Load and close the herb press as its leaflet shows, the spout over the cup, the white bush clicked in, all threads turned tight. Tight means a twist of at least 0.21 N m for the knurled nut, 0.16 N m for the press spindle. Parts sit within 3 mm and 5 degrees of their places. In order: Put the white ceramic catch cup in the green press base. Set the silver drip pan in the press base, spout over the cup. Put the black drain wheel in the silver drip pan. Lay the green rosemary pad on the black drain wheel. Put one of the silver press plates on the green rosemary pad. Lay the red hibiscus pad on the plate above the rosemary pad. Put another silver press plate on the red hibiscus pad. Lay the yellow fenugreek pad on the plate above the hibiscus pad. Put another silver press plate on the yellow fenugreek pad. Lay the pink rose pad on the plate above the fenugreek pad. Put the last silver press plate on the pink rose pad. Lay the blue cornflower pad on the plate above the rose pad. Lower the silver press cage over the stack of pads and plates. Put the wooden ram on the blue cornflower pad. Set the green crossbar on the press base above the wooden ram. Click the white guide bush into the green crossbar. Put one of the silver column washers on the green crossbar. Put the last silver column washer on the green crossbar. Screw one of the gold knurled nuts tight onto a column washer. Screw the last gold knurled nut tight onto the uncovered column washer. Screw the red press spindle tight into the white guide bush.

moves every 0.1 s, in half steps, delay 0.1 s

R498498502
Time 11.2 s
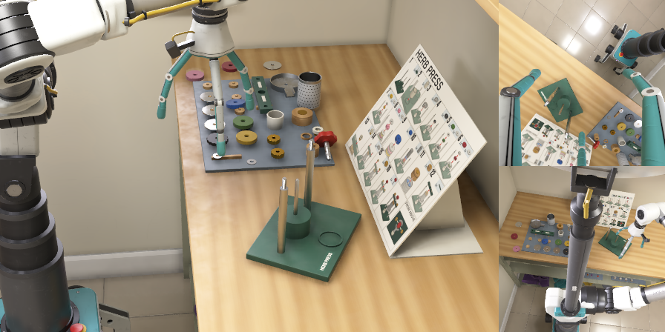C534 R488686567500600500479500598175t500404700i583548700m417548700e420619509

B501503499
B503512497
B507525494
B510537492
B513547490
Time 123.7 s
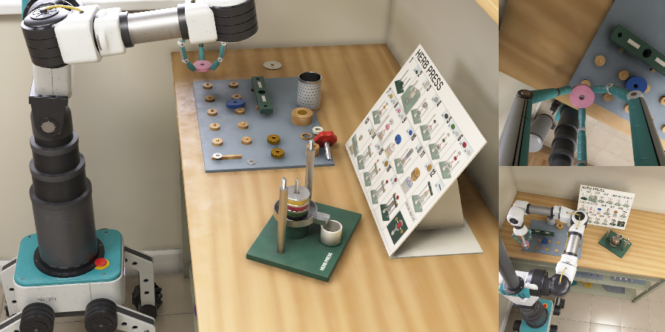C534 R478738729500600501511501401046t500471699i525515699m474515699e496666641

R542464368
R542464368e464492360
R542462368
R543462370
R544462368
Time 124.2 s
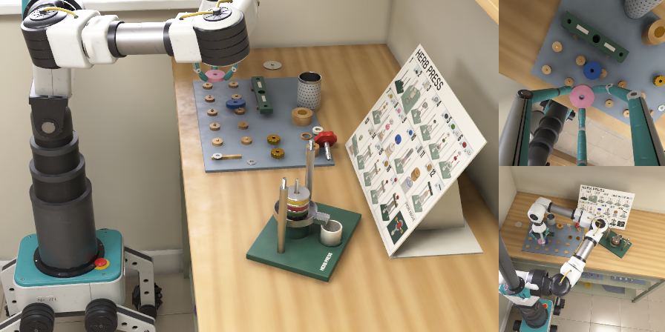C534 R487730701500600501511501401046t500471699i525515699m474515699e490665612

R543464370
R544464368
R542464368e428504395
R544462368e424500401
R542462368
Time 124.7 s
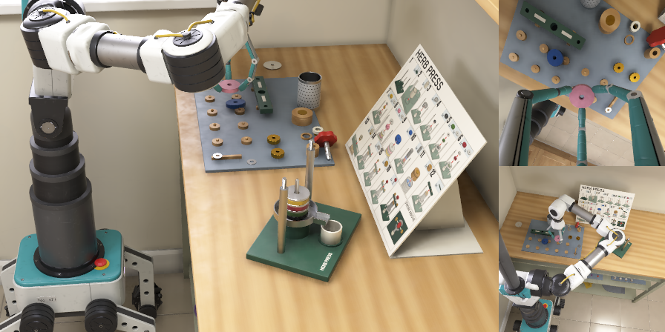C534 R497723673500600501511501401046t500471699i525515699m474515699e477666588

R541462370
R543462370
R543462370
R544464368
R542464368
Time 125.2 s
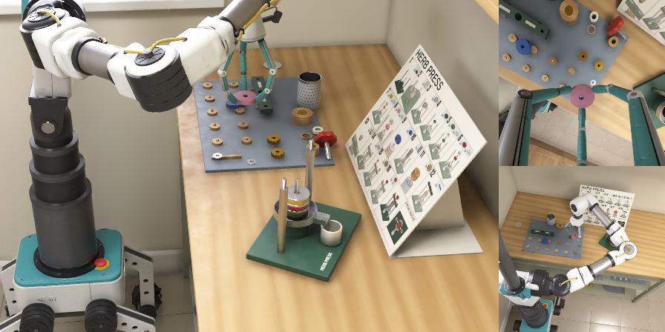C534 R507715643500600501511501401046t500471699i525515699m474515699e460667570

R542464368
R542462368e451500464
R544462368i490493497m510492497e457496472
R544462368
R542464368
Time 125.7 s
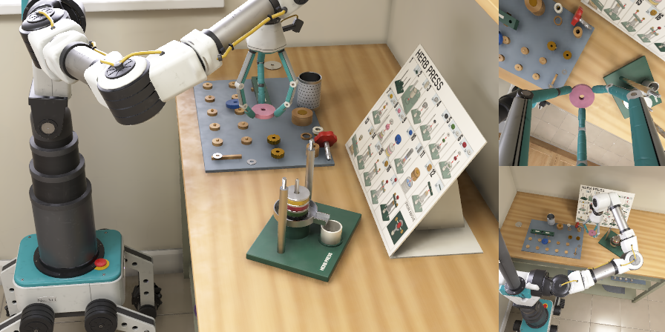C534 R516708616500600501511501401046t500471699i525515699m474515699e451667563

R542468368
R544472368
R541484370
R541500374
R535516391
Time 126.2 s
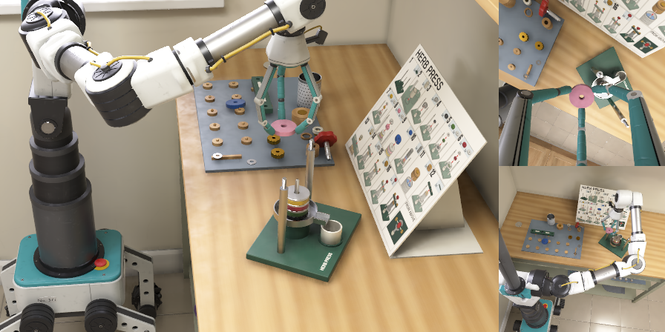C534 R524703591500600501511501401046t500471699i525514699m474515699e448667562

R526528415
R516528447
R507518472
hold
hold
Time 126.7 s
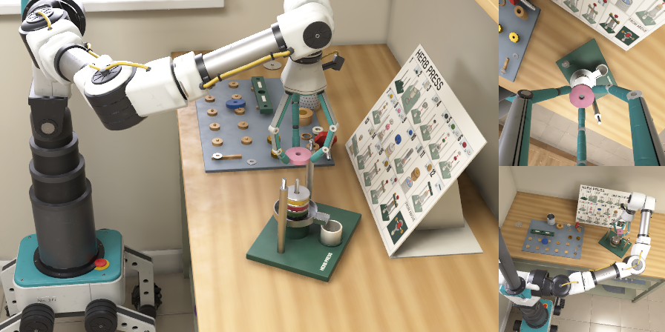C534 R530708574500600500511500401046t500471699i525514699m474515699e448668561

hold
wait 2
R496496504
R496494506
hold
hold
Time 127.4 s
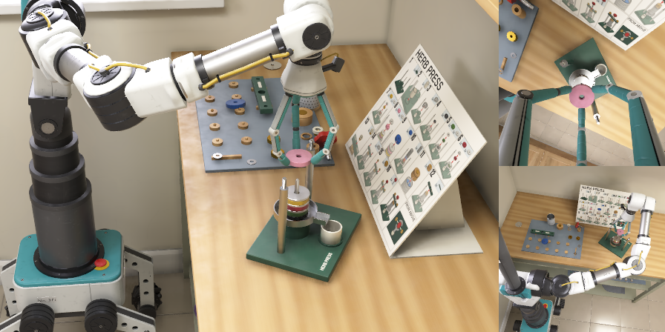C534 R530708574500600500511500401046t500471699i525514699m474515699e447669561

hold
hold
R498510502
R498526500
R496546500i491493498m511493497
R496558500
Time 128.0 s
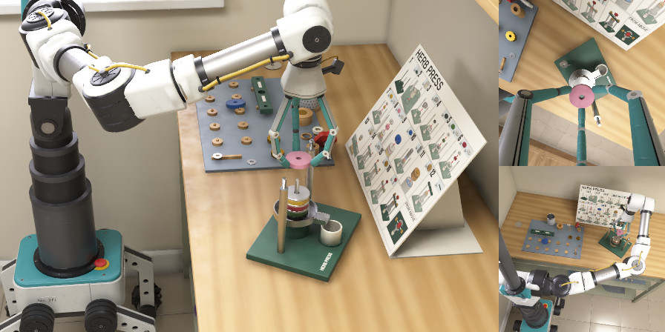C534 R530711574500600500511500401046t500471699i525514699m474515699e447669561

R496566502
R498566502
R498558502e486514491
R496546502t500506499i493495498m508494498
R496528502t500502500i498498500m503498500
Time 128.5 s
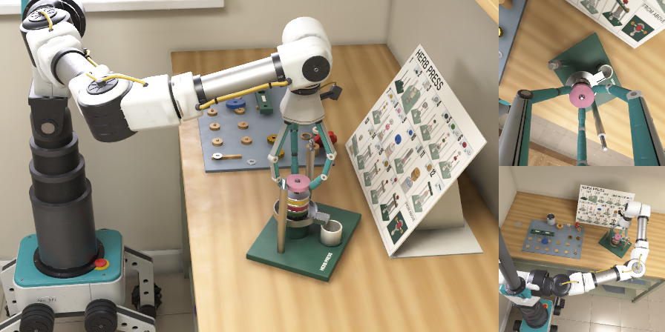C534 R530724574500600500511500401046t500471699i526514699m474515699e445673559

R498514504t500499500i501500500m499500500
R498506502t500499500i501501500m499501500
Rt500498500i502501500m498501500
R498498502t500498500i502501500m498501500
Ri502501500
Ri502502500m498501500
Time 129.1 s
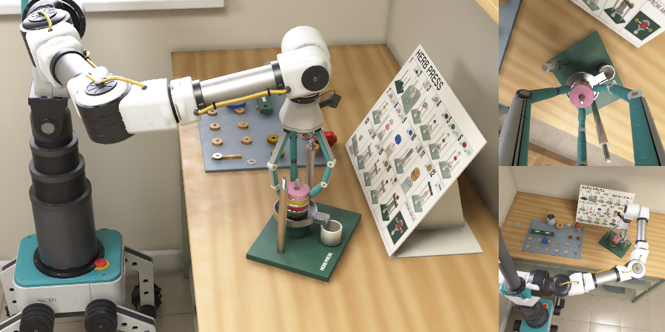C534 R530727574500600500511500401054t500467699i529516700m471517700e444674558

Rt500499500
R498482502
R498458502t500499500
R498426504
R496396504
R495386520t500496500i503502500m497502500
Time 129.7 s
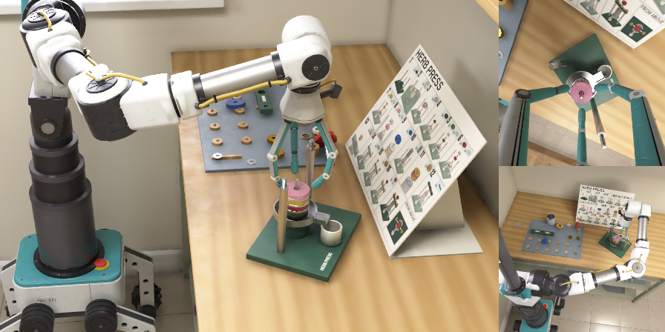C534 R530718574500600500511500401056t500466699i530517700m470517700e445671559

R496390548
R495416582
R493448612
R493478630e533486525
R492494640e535490525
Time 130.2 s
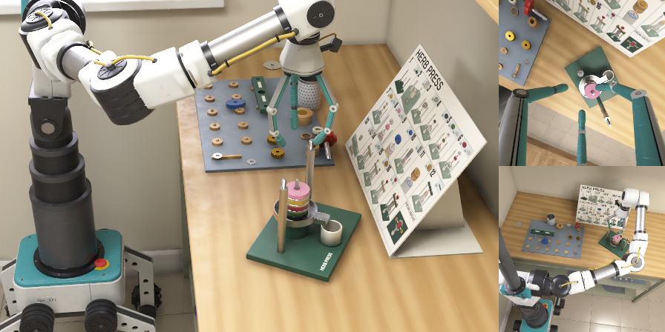C534 R529703589500600500511500401062t500462699i533519700m468519699e452666564

R492506642e537492528
R492514644
R492520642
R492524642
R492528642
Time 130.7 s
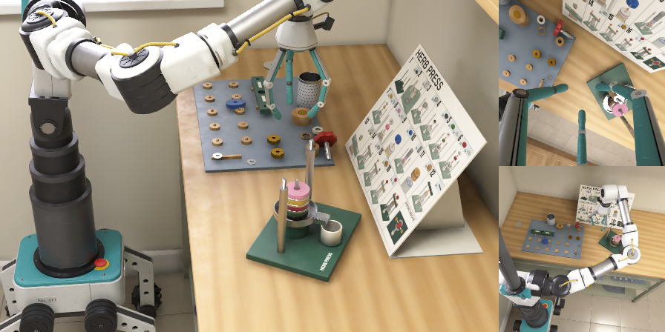C534 R529705615500600499511499401062t500462699i533519700m468519699e459665569

R492528642
R492528642
R492528640e556498558
R492528642
R492528640
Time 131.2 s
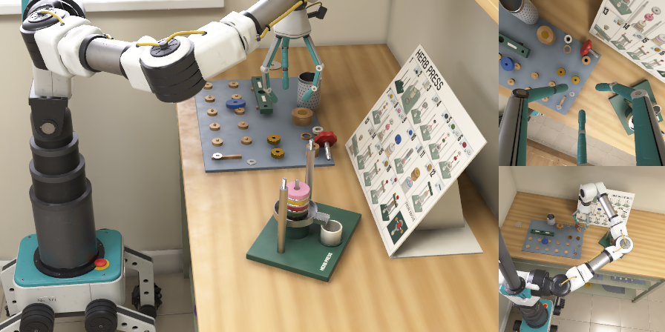C534 R528712644500600499511499401062t500462699i533519700m468519699e470665580

R492528640
R492528640
R492528642
R492528642
R492528640e546500594
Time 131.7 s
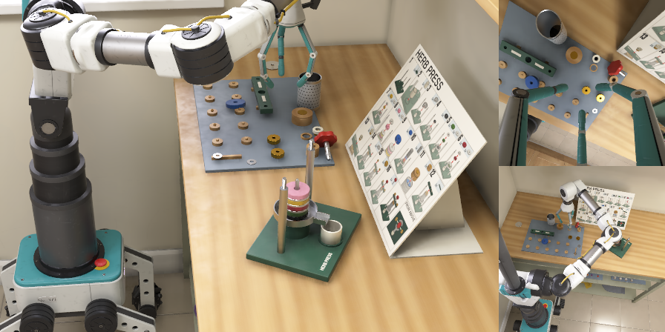C534 R527718672500600499511499401062t500462699i533519700m468519699e483665596

R492528640
R492528640
R492528642
R492530640
R492532640
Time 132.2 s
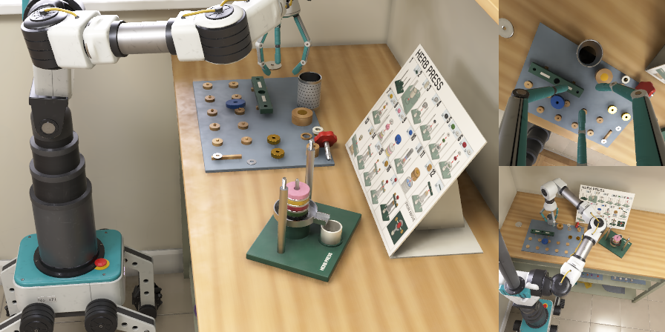C534 R527724701500600499511499401062t500462699i533519700m468519699e492665618

R490536638
R492540638
R492542636
R492544636
R492544636
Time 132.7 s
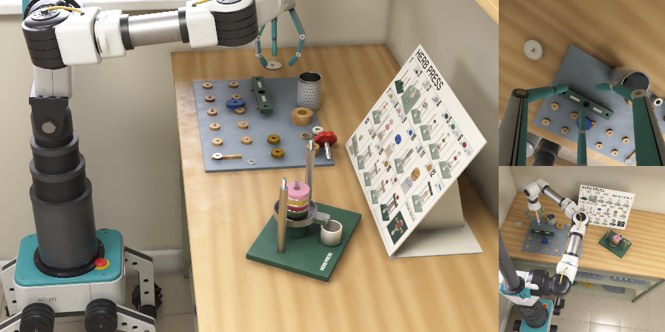C534 R526733731499600499511499401062t500462699i533519700m468519699e496669648

R492546636
R493546632
R493544626
R493538612
R492532592
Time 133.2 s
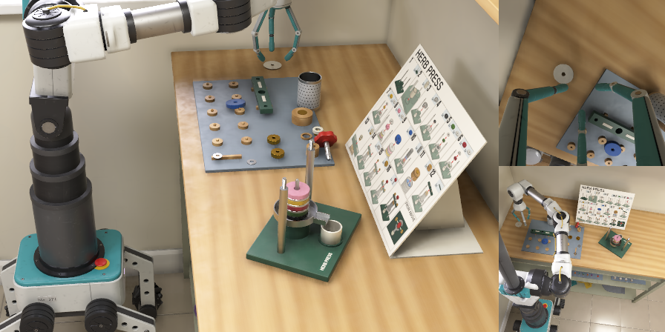C534 R525742755499600499511499401062t500462699i533519700m468519699e493673670

R495522564
R497510536
hold
hold
hold
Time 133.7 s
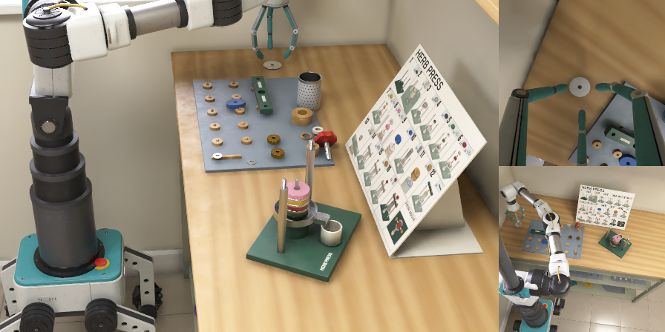C534 R525745766500600500511500401062t500462699i533519700m468519699e488675684

hold
hold
hold
R498500496
hold
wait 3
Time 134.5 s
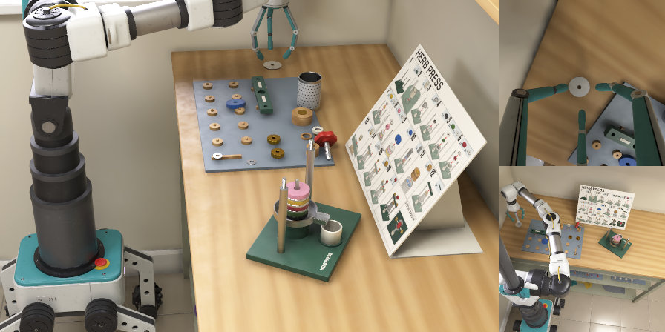C534 R525746765500600500511500401062t500462699i533519700m468519699e489676683

R500516508
R501534516
R501548516
R500548512
R500532506500498500500
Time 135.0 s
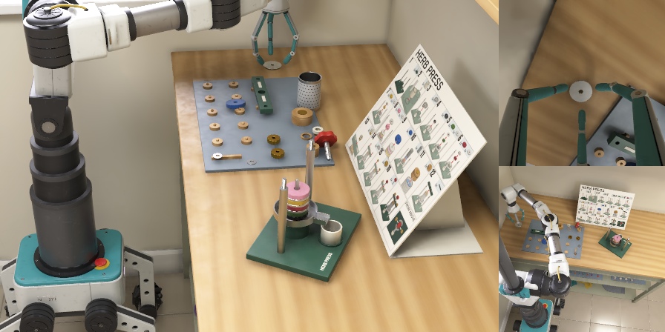C534 R525751767500600500511500401062t500462699i533519700m468519699e488678686

R498518502t500503500i497499500m502498500
Rt500505500i495498500m504497500
Ri495497500
R496500500500502500500t500505500m504498500
Rt500505500i495497500m505498500
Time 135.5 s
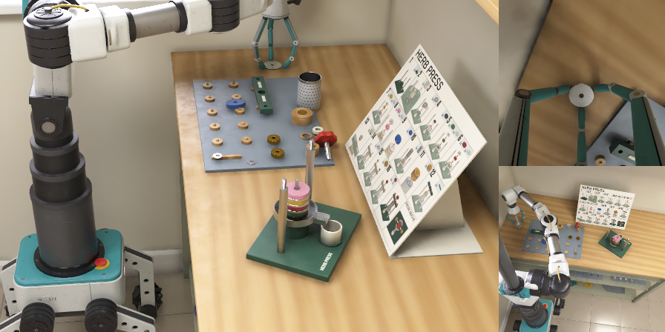C534 R526754768500600500512500401054t500467699i530517700m471516700e487680687

Rt500505500m505498500
Rt500505500i495497500m504497500
Rt500499500i495497500m500499500
Rt500502499i496498499m503497499
Rt500507498i492495497m509494497
Rt500509498m510495497
Rt500507499i492496498m509495498
